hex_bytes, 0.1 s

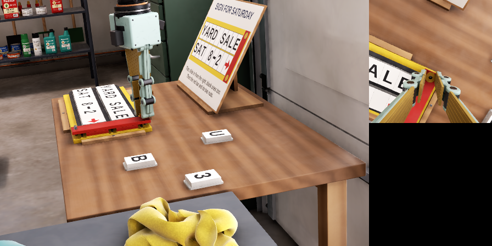R -140 397 1406, 0 100 0, 52 0 -85, 24. Camera 456, -3 30 95, 100 9 0

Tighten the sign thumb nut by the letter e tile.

8008008008007FE9FAFF8
